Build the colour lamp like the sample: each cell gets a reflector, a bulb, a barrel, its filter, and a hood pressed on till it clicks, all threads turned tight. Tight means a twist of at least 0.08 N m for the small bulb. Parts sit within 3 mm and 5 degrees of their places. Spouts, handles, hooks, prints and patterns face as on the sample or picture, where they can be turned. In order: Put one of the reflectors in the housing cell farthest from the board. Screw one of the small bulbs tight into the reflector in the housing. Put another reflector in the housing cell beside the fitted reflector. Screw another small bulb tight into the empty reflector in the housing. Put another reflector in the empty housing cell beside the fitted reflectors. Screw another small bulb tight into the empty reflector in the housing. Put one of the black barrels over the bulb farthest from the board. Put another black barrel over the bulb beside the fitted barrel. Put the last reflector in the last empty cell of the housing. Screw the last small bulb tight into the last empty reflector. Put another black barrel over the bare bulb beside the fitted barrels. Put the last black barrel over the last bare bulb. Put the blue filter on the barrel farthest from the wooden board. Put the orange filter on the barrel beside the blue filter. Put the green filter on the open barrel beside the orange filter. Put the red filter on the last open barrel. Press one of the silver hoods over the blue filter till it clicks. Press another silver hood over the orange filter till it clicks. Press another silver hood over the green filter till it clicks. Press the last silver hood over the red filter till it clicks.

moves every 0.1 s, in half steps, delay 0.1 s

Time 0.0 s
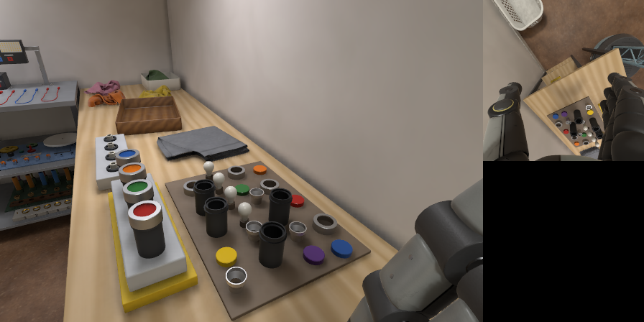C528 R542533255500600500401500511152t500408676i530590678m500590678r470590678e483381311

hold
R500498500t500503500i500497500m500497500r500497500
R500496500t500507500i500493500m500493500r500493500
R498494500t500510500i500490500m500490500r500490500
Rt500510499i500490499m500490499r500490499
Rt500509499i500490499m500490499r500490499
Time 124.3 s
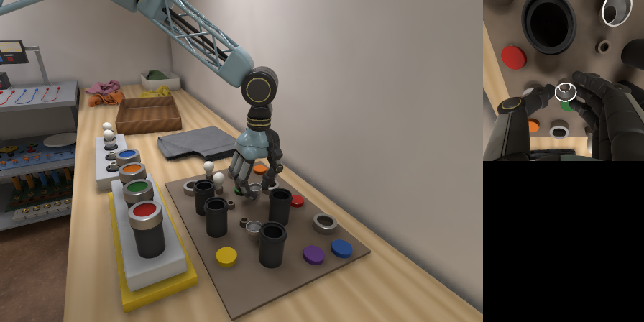C528 R516603407500600500408500460035t500473674i530524677m500532679r470523677e419470414

R434414527t500506499m500490498
R415432533t500505499r500501500
R404446537500498502500t500504499i500501500m500491498
R397464540t500504499r500502500
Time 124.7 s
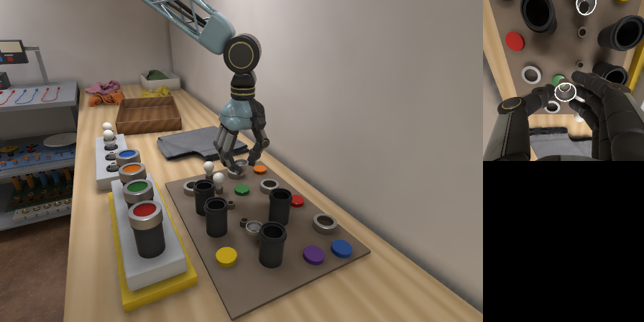C528 R504585412501600501408501460035t500473675i530523677m500532679r470523677e404456413

R393474541t500503500i500502501m500492498
R390486543m500491498
R390494543m500490498
R392500545498498500500m500491498r500500501
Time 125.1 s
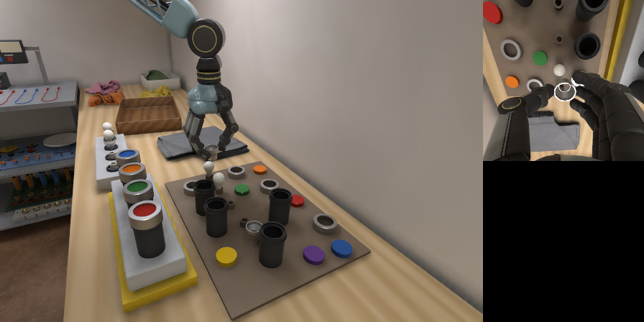C528 R482580420500600501409501460036t500472676i530525677m500531679r470525677e384448412

R390502545t500504499m500493499r500501501e407492495
R388506542500498502500t500503499i500501500e410496494
R390510543t500502499m500494498r500501500e416496491
R392512543m500495498r500501500
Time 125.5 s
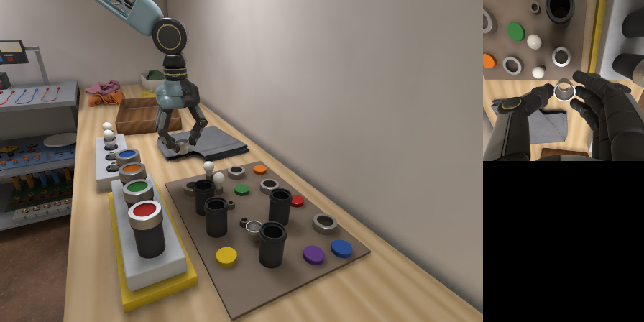C528 R459580429501600500409501459036t500471676i530525678m500531679r470525678e365446411

R392512543t500501500i500501500m500495499
R390512543500498500500t500504499m500494499
R390512543t500507499i500499500m500493499r500499500
R390514543500498502500t500508498
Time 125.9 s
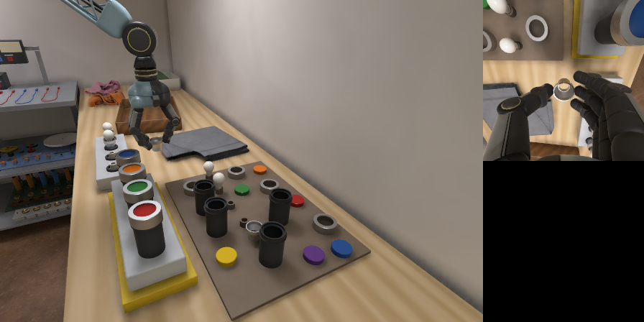C528 R437582438501600500409501458037t500470676i530526678m500530678r470526678e348446408

R392516543t500507498m500492498
R392516543t500504499m500493498
R393516541t500502499
R399516538502498500500i500501500m500494498r500501500
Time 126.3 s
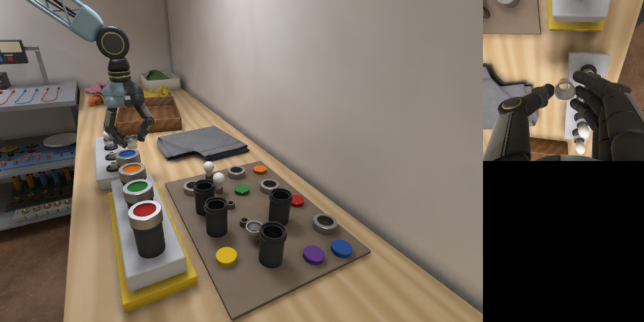C528 R415586447500600500409500458036t500472676i530525678m500531679r470525678e333447404

R410518534t500501500
R434516525m500495499
R459514515t500504499m500494499
R484508507t500506499i500499500m500493499r500499500
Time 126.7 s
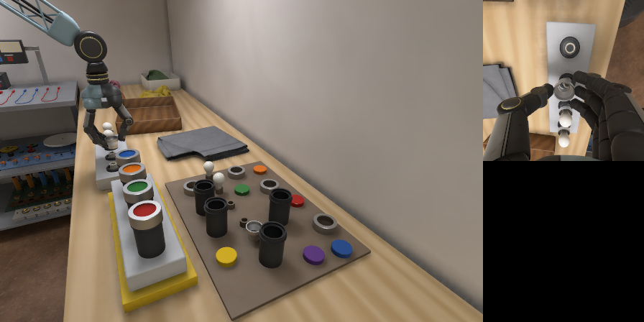C528 R397589454501600500410501457037t500470676i530526678m500530678r470526678e321450401

R497504504
Rt500505499
Rt500503499m500494498
Rt500502499i500501500r500501500
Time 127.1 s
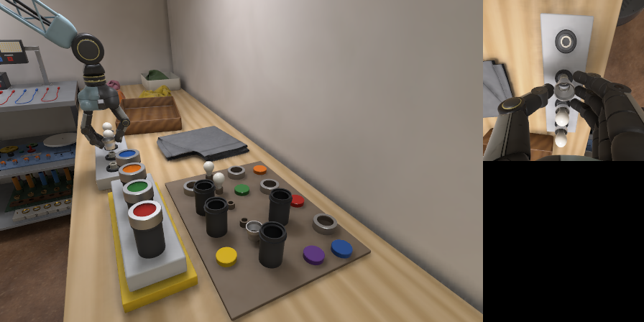C528 R395590455500600500410500457036t500471676i530525678m500530679r470525678e320451401

Rm500495498
Ri500502500m500495499r500502500
Ri500501500r500501500
Rt500506499i500499500m500493499r500499500
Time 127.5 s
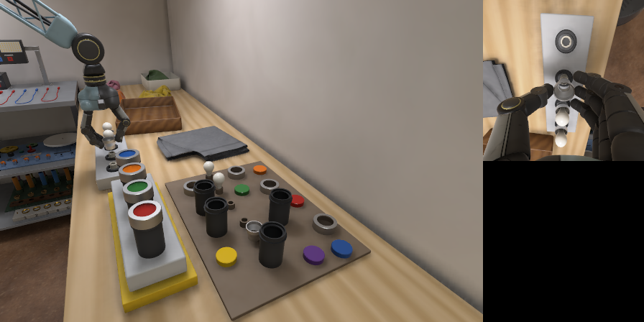C528 R395590455500600500410500457036t500470676i530526678m500530678r470526678e320450401

R500508500t500508498i500498499m500492498r500498499
R500520498r500497499
R500528498t500506499i500499500m500493499r500499500
R500530500t500504499
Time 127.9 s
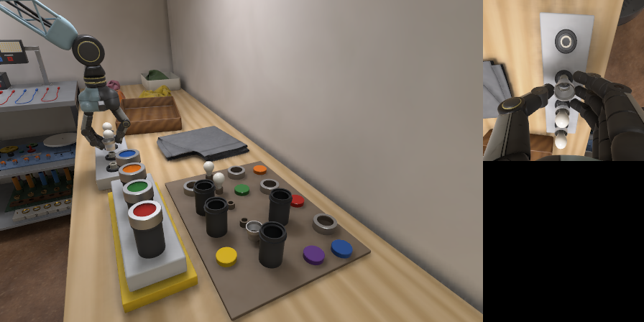C528 R395592455500600500410500457035t500471676i530525677m500530679r470525677e321451402

R500526500t500503499m500493498r500501500
R500522500t500502499i500501500m500494498r500501500
R500518500r500502500
R500514500t500502500i500502501m500495499
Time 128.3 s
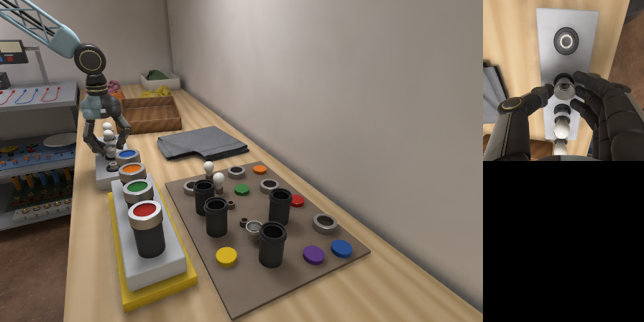C528 R395598455500600500410500457036t500471676i530525677m500530679r470525677e321455404

Rt500503499i500501500m500494498r500500501
Rt500506498i500499500m500492498r500499500
Rr500498500
Rm500493499
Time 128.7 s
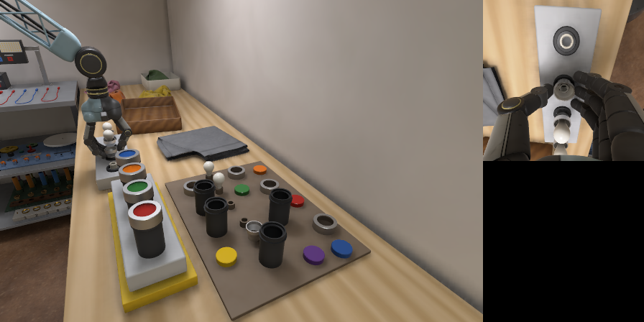C528 R395599455500600500410500457036t500470676i530526678m500530678r470526678e321456405

Rt500505499
hold
Rt500503499m500495499
Rt500501500m500498500
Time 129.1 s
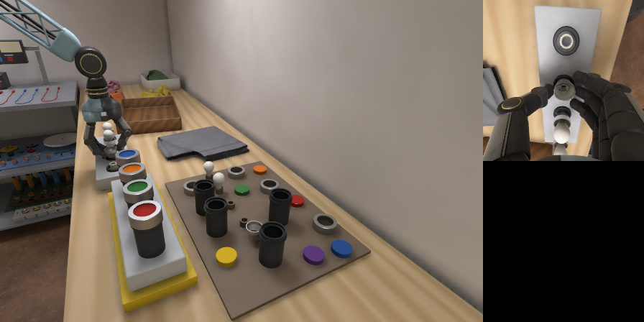C528 R395599455500600500410500457036t500471676i530525677m500530679r470525678e321456405

Rt500499500m500501500r500501500
R500498500i500501500
Rt500499500i500502500m500501500r500502500
Rt500499500m500501500r500502500
Rt500497500i500504500m500503500r500504500
Rt500493499i500508500m500506499r500508500
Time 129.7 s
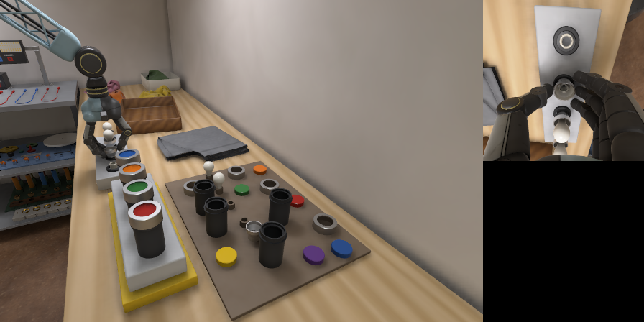C528 R394599455500600500410500457039t500469676i530526678m500532679r470526678e321455405

Rt500490500i500511500m500508499r500511500
Rt500491500i500510500m500507499r500510500
Rm500503499r500507500
Ri500504500m500501500
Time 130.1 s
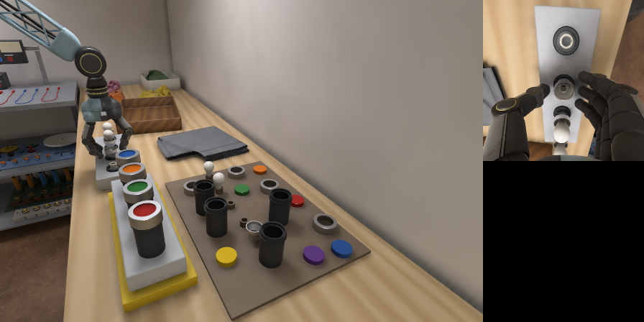C528 R394599455500600500410500457055t500461676i530537678m500540678r470537678e321455405

R500496500t500501500i500500501m500498500r500499500
R502486498500498500500t500501500
R511472494500492500500i500498500
R533458486500480500500
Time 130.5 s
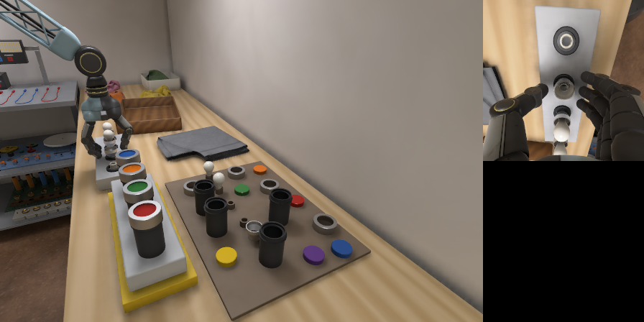C528 R395598455500600500410500456056t500459676i530539678m500539678r470538678e321455404

R559454478498466500500m500499500
R585464469498452500500
R601480462500442500500e581468513
R608492457500436500500e593472515
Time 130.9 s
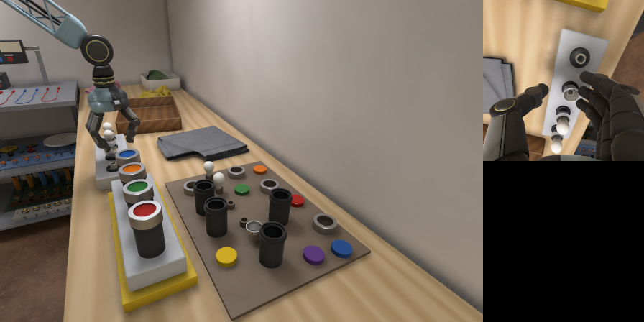C528 R405590451500600500422500437055t500459676i530538678m500538678r470538678e330447403

R610496457500434500500
R608498457498434500500
R610498457500436500500
R608498457500436498500
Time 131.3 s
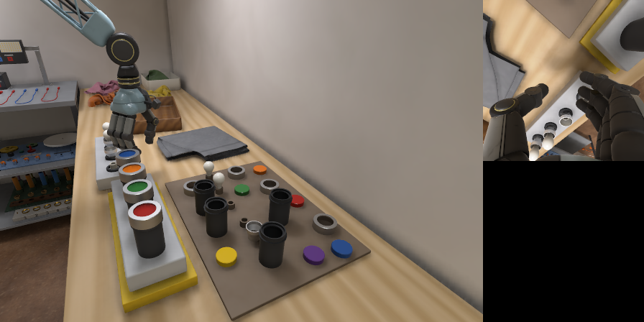C528 R427589442500600500459500409055t500459676i530538678m500538678r470538678e350442406

R608498457500436498500
R607498459500434498500
R608500457498434500500
R610500457500436500500
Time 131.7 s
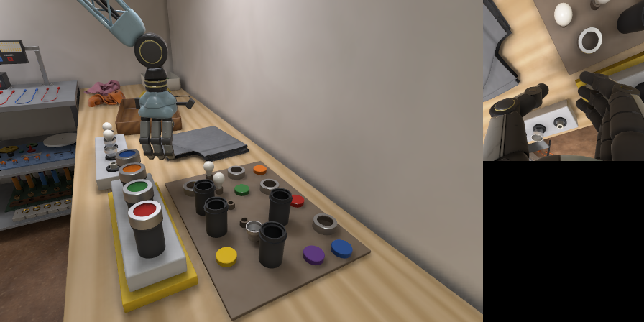C528 R449589433500600500504500400055t500459676i530538678m500538678r470538678e372438406

R608502457500436500500
R607506459500436498500
R603512458500436498500
R597518461500442500500
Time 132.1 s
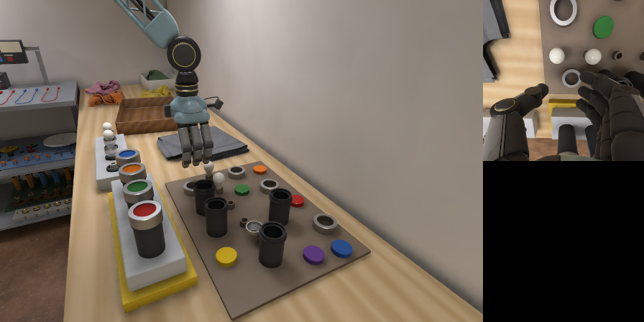C528 R472589424500600500548500413055t500459676i530538678m500538678r470538678e394437403

R581522466500452500500
R553524479500468500500
R526522491500484498500
R509512498500494498500
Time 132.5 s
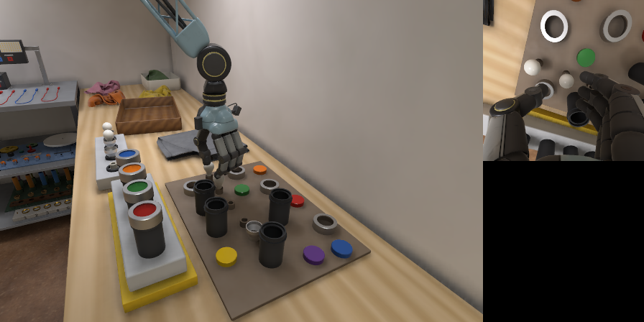C528 R488594418499600500575500434055t500459676i530538678m500538678r470538678e411440399

R500504500
hold
hold
hold
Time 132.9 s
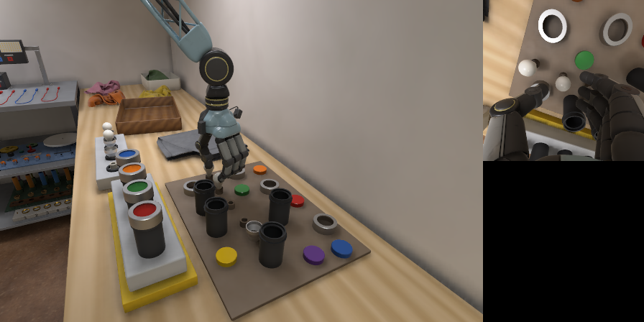C528 R489596417500600500577500436055t500459676i530538678m500538678r470538678e413441400

R500512500t500502500i500498500m500498500r500498500
R498524498t500506500i500494500m500494500r500495500
R498532498t500509500i500491500m500491500r500492500
R500530498t500511500i500489500m500489500r500490500
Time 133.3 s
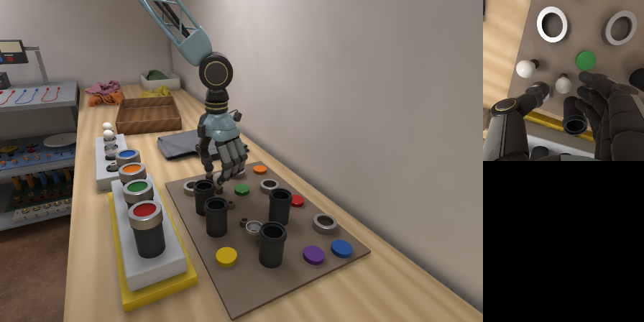C528 R489599417500600500577500436049t500462676i530534678m500535678r470535678e414443400

R498524500t500502500i500499500m500499500r500499500
R498516502t500505499i500498500m500498500r500498500
Rt500502500i500498500m500498500r500498500
R500502500t500504500i500496500m500495500r500496500
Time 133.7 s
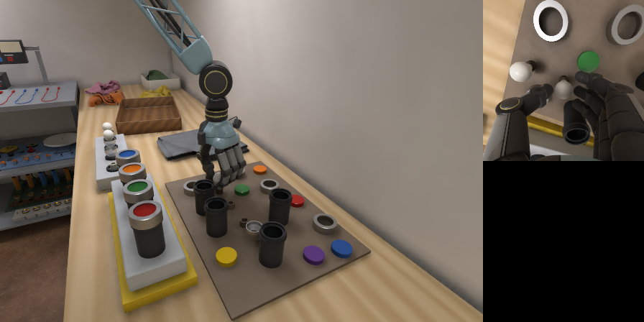C528 R489603417500600500577500436036t500469675i530529678m500529678r470530678e415445402

Rt500499500i500500501m500501500r500501500
Rt500503500i500499500m500499500r500499500
Rt500506498i500498499m500498499r500498499
Rt500508498i500496498m500495499r500496499
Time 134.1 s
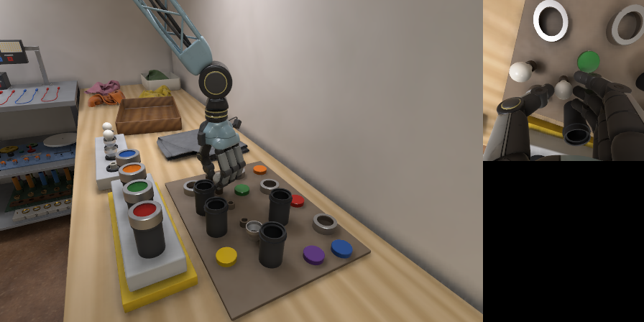C528 R489603417500600500577500436033t500471676i530527678m500528678r470528678e416446402

Ri500497499
Ri500498500
R500498500i500498500m500494499r500498500
R500488500m500493498
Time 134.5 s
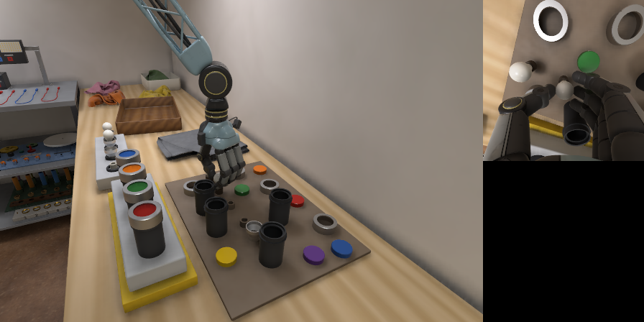C528 R489603417500600500577500436030t500474675i530523677m500528678r470525677e416446402

R498472500
R489446504500496500500i500499500
R478426508500492500500t500505499
R456420516500484500500
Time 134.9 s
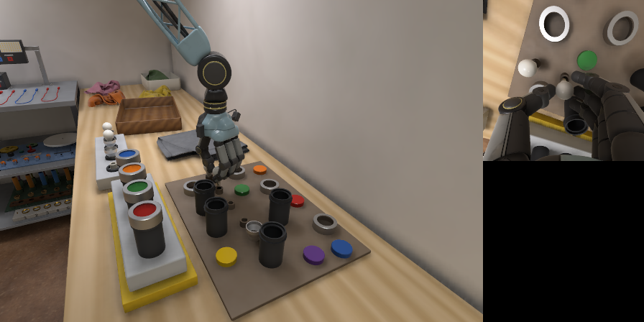C528 R488596418500600500578500438030t500474675i530522677m500528678r470523677e413442400

R436424525500478500500
R417440533498470500500
R406456536498466502500
R399476538498464502500
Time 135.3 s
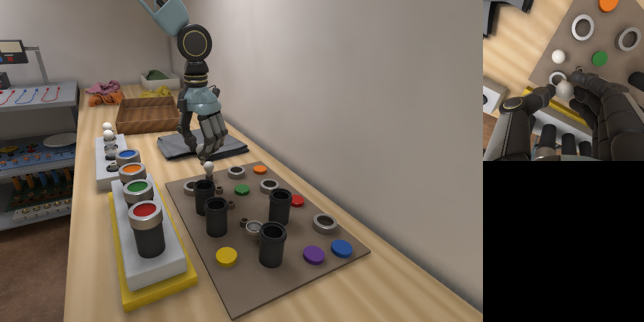C528 R474582423501600500588499452030t500474675i530522677m500528678r470523677e400430395

R399486540500464500500t500504499
R397496542500462500500
R397500542500462502500
R397502540500462502500
